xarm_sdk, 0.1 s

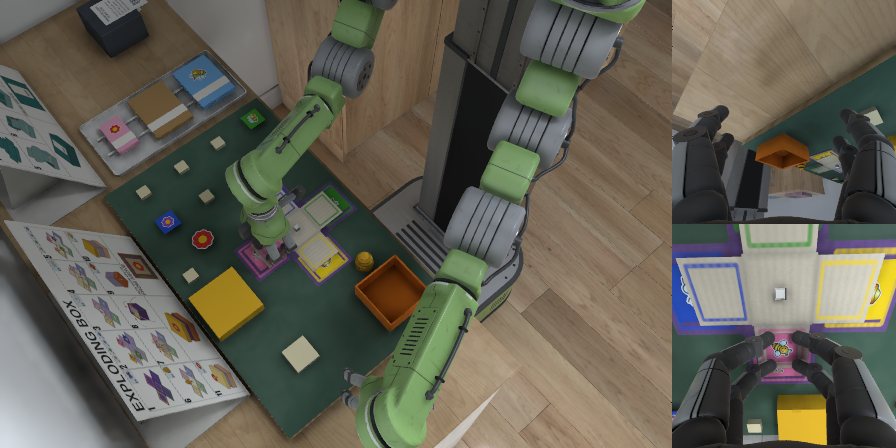R 489 -34 897, 0 0 -100, -1 100 0, 18, tips 18 -17 146, 18 17 146, -18 17 146, -18 -17 146. L 509 332 953, -29 -29 -91, 71 -71 0, 124, tips 18 70 147, 18 -70 147, -18 -70 147, -18 70 147. Base. Camera 727 509 2085, -27 -37 -89, -77 64 -3
right.set_servo_cartesian([489.1, -34.1, 897.1, 180.0, 0.2, -179.5])
right.set_gripper_position(120)
right.move_thumb(18.4, -17.3, 145.9)
right.move_index(18.4, 16.5, 145.9)
right.move_middle(-18.4, 16.9, 145.8)
right.move_ring(-18.4, -17.1, 145.8)
left.set_servo_cartesian([509.1, 332.1, 953.2, 179.9, 24.1, 45.1])
left.set_gripper_position(838)
left.move_thumb(18.4, 70.3, 146.6)
left.move_index(18.4, -70.0, 146.8)
left.move_middle(-18.4, -69.9, 146.9)
left.move_ring(-18.4, 69.8, 146.9)
base.move(0.0, 0.0, 0.0)

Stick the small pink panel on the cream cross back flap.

right.set_servo_cartesian([488.6, -34.8, 892.8, 180.1, 0.0, -179.6])
right.set_gripper_position(141)
right.move_thumb(18.4, -18.5, 146.2)
right.move_index(18.4, 18.5, 147.1)
right.move_middle(-18.4, 18.7, 147.0)
right.move_ring(-18.4, -18.2, 146.2)
left.set_servo_cartesian([510.0, 332.0, 952.8, 179.9, 24.1, 45.1])
left.set_gripper_position(836)
left.move_thumb(18.4, 69.8, 146.6)
left.move_index(18.4, -69.7, 146.8)
left.move_middle(-18.4, -69.6, 146.9)
left.move_ring(-18.4, 69.5, 147.0)
base.move(0.1, 0.0, 0.0)
